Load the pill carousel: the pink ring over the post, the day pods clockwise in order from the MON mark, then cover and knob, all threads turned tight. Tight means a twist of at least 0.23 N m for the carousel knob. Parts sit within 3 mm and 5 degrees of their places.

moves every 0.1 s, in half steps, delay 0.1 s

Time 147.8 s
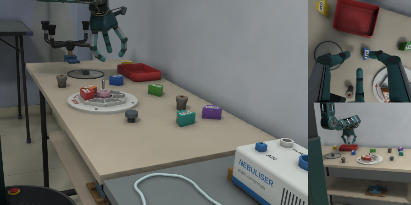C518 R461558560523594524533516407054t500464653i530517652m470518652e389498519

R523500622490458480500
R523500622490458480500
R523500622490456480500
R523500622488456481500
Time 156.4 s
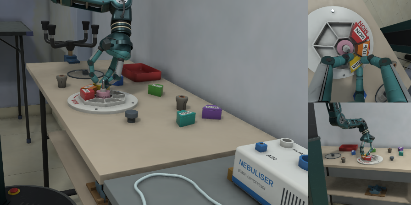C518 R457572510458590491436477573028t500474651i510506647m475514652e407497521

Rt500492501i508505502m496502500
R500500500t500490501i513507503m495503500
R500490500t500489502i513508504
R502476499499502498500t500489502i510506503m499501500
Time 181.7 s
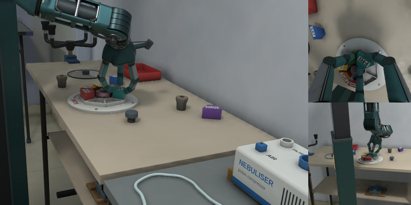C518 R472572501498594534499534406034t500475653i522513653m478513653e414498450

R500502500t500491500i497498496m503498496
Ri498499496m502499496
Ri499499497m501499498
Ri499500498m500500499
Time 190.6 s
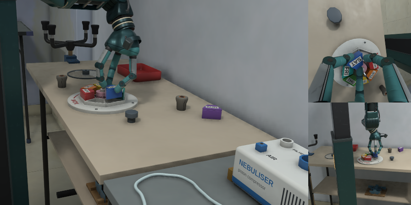C518 R467569489473594479408482535031t500475653i517510650m476514653e423498459

R500514500i499499500m509497497
R500510500t500507498m509497497
Rm509497497
Rm509497497
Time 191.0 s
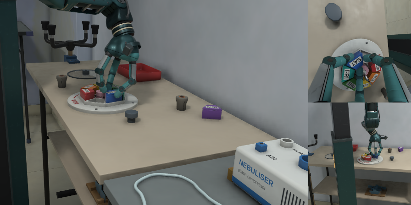C518 R467572489473594479408482534030t500475653i516509650m477514653e424498459

Rt500506498i501501501m508498498
Rt500505498i503502501m506499498
Rt500503499i502501501m504499499
R500502500t500501500i500500499m502500500
Rt500499500m499500500
Rt500499500
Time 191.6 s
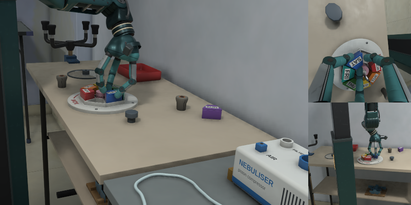C518 R467572489473594479408482534032t500474653i517510651m476514653e424498459

Rt500499499i501501500m498501500
Rt500498499i503501500m497502500
Rt500495499i507504501m493504500
Rt500493499i509505502m491505500
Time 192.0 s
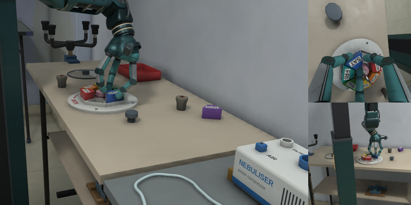C518 R467572489473594479408482534035t500471653i518510650m476514652e424498459

Rt500495500i509505502m490506501
R499492502t500498500
R499480502t500501500i504502501m491505502
R503460500501498498500t500501500m493504501
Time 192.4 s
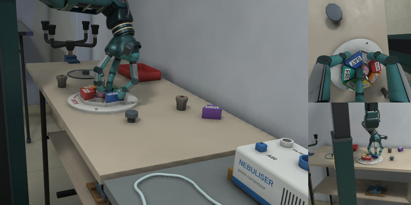C518 R467570489473594479408482534051t500466652i527516652m469518652e423498459

R510444498502496494500t500499500i503502501m497502500
R532448494505494488500m503498500
R559460490506492484500m505497500
R584478486507490482500
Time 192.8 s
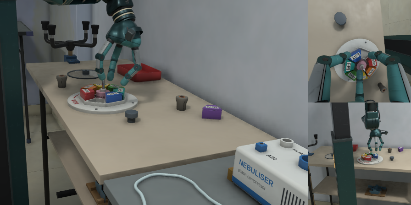C518 R470561489478596480406485531056t500466652i529517652m465520653e422498457

R604492484508490478500
R611498482508490478500
R612500484507488477500
R611500482508488475500
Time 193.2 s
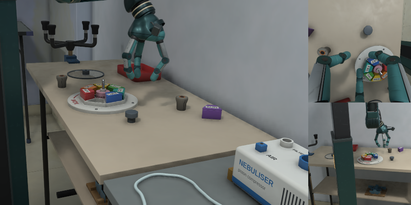C518 R495558485496599486403499523054t500465652i530517653m469518653e428497459

R611500482508488475500
R614500482507488474500
R612502484505488476500
R607504484505488476500
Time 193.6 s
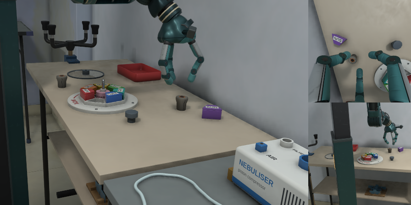C518 R516558482512599491402513516054t500465652i530517653m469518653e434496460

R598508485505488476500
R574520488504490477500
R545530494504492480500
R520530499
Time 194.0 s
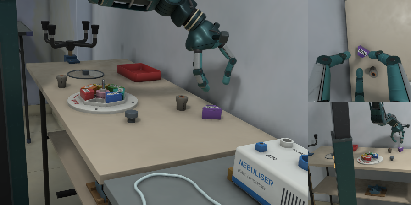C518 R537560478528596496405529508054t500465652i530517653m469518653e444493461

R504520501502498494500
hold
R497504500
hold
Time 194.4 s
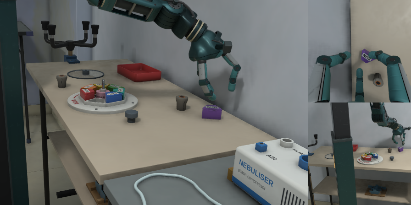C518 R540565478534594498406534507054t500465652i530517653m469518653e446492461

hold
R500506500
R500514500
R502524501
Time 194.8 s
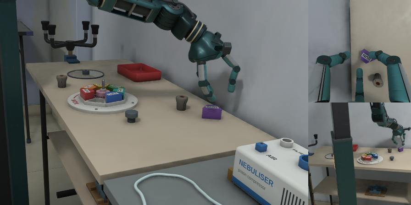C518 R540566478534594498406534507054t500465652i530517653m469518653e446492461

R499534502
R499534502
R500530500t500503500i497498500m503498500
R500522500t500508500i495497500m508496500
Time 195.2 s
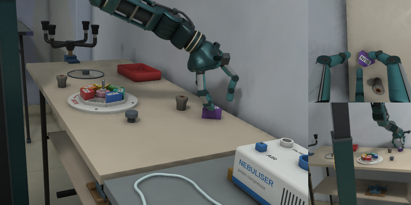C518 R540572479534594498406534507053t500465652i530517653m469518653e449491462

R500514500t500510500m506496500
Rt500505500i495497500m505497500
R500500500500498500500t500504500i495497500m504498500
Ri498499499m503498499
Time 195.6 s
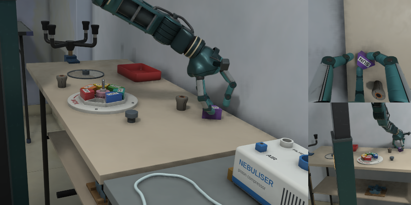C518 R540575479534594498406534506039t500474652i525514653m476514653e452489463

R500500500t500505498i494496497m507496497
Rt500508497i489494495m512493495
Rt500509496i487492494m514492494
hold
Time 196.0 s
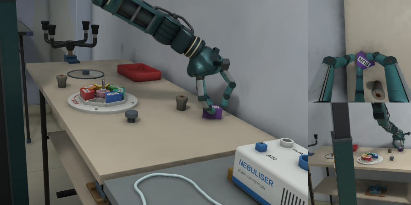C518 R540575479534594498406534506031t500480650i523513652m478513652e452489463

hold
R500494500i488493495
R500484500m512493495
R500468500500502500500t500499500m511493495
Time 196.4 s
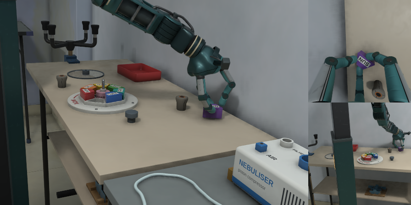C518 R540574479534594498406534506028t500485648i523513652m479512652e452489463

R498450499i489493495
R496432499500502500500t500499501
R486422501497502500500i488493495
R457432507497504500500t500501500m512493494
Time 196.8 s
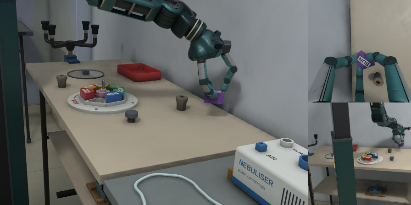C518 R539562479534594498406534507029t500484649i523513652m478512652e445493461

R426454509499506502500
R397478511499506502500t500492504i498499501m500500501
R382492514497506500500t500491504m500500501
R376500514497506500500i497498501
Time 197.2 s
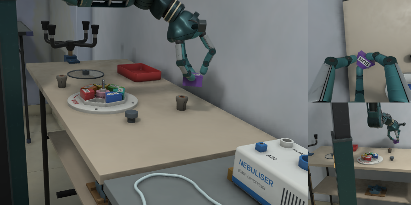C518 R522553481533594495406534510032t500481651i524514653m478513652e430497457

R375502516499506502500i496498500m502499500
R375502516500506500500i495497499
R376502514498506499500m503498499
R376502514497506500500i495497498m504498499
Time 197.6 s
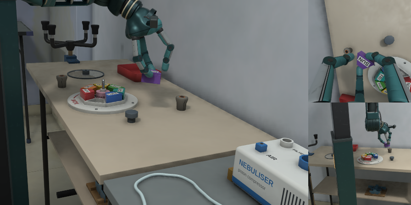C518 R494553484534594493407534514036t500475653i523513654m476514654e412498447

R376502514499508502500m505497498
R383508515
R396516513502506501500i495497498m506497498
R428534509
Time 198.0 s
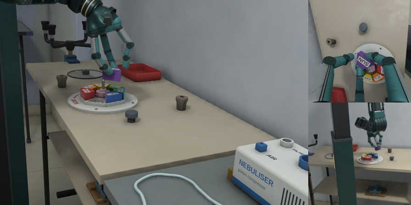C518 R466555487533594490408535518035t500475653i522513653m476514653e410497434

R461548506506502500500m506496498
R485542502506500500500i495497497m507496497
R496526502504498501500i494497497
Rm507496497
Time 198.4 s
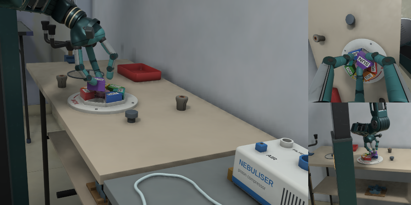C518 R461562488534594493408534520035t500475653i522513653m477513653e412497433

R500504500m507496497
Ri493496497m508496497
hold
hold
R500504500m508495497
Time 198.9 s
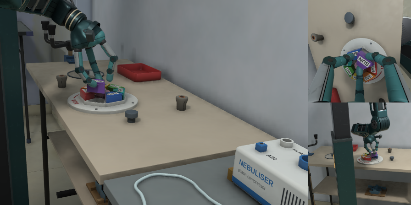C518 R461563488533594493408534520035t500475653i523513653m477513653e412497433

R500512500501502498500i492495497
R500522500500502497500
R500528500500502497500m509495497
R499528502500502497500
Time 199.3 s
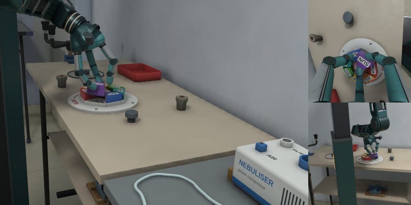C518 R461566488534594493408535520035t500475653i523513653m477513653e412497434

R500522500
R500516500i491495496m509495496
R500510500m510494496
Ri490494496
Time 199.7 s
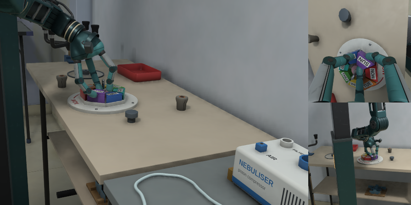C518 R461571488535593493409536521035t500475653i523513653m478513653e413497436

hold
hold
Rt500494500i495497497m505497497
Rt500491500i499499497m501500497
Ri500500497m500500497
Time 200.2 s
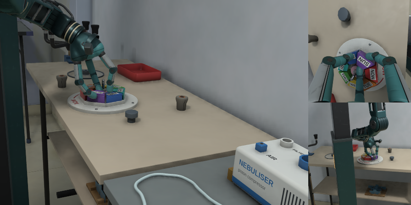C518 R461572488535593493409536521038t500471653i523513652m477513652e413497436

Ri500500498m499501498
Ri501501499m498501499
Ri502501500m498501500
Ri503501501m497502501
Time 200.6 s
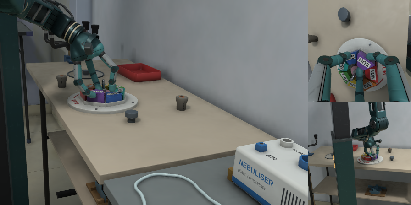C518 R461572488535593493409536521044t500467653i525514650m475514650e413497436

Ri503502502m497502502
Ri503502502m497502502
Rm497502502
hold
R500494500m496502502
R500484500m495503502
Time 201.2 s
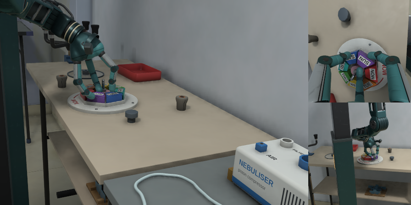C518 R461571488535593493409536521048t500466653i528516652m474515652e413497436

R503464505497496503500m497502501
R508444512493492505500m499500500
R521444531491482511500t500501500i499500500m503498499
R541460560491470516500t500505499i495497499m507496498
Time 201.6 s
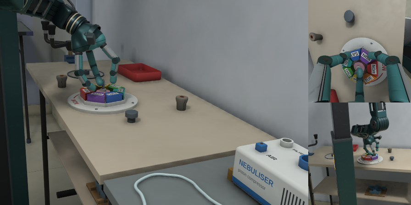C518 R461564489533594492408534518051t500466653i528516652m470517653e413497435

R560478584491464519500t500509498i490494497m512493496
R571492599493460518500t500512496i486492494m515491494
R573498606496456517500t500500501i500500501m500500501
R571498604498456517500i505503503m494503503
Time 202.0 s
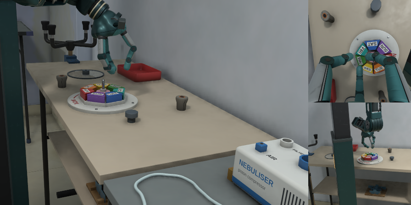C518 R472558505523597493403522492031t500475651i520512650m481511650e415498449

R569498600500458518500
R568500599501458517500
R558500585501464514500t500499500
R541498560502474510500
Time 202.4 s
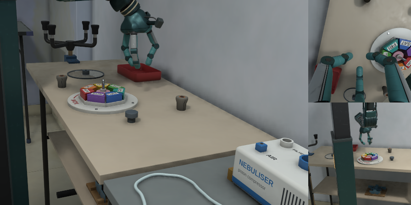C518 R487558528511599497408509461040t500471653i524514653m475514653e428496468

R521500534503484505500
R508500512
hold
R497500497500500500500
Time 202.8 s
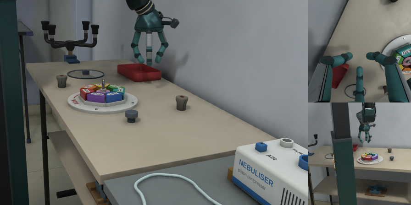C518 R494558537506600499414505449041t500471653i525514653m475514653e435492476

hold
B496500503
B486500512
B471499524
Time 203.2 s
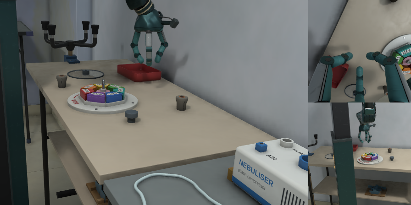C518 R492558538506600499414505449041t500471653i525514653m475514653e433492478

R493498505 B457499535
B447498541
R490498507 B443498546
B443498546
